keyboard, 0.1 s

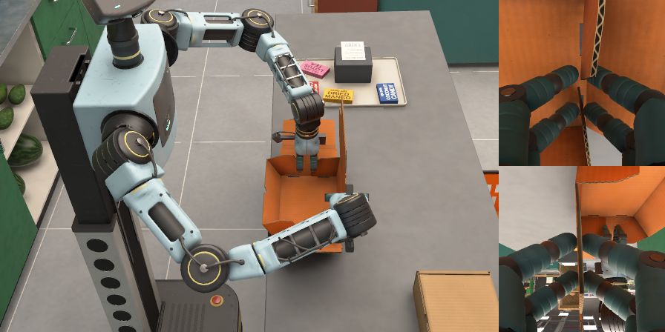R 164 1029 954, 3 67 74, -100 0 5, 1, tips 19 -11 128, 19 6 127, -19 6 127, -19 -9 127. L 95 1156 1224, 1 99 11, 7 -11 99, 5, tips 19 10 131, 19 -11 131, -19 -10 131, -19 10 131. Base. Camera 2070, -4 68 73, 100 5 0

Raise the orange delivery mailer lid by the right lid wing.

R> x1 L> x5 thumb 0 -1 0 index 0 1 0 middle 0 1 0 ring 0 1 0
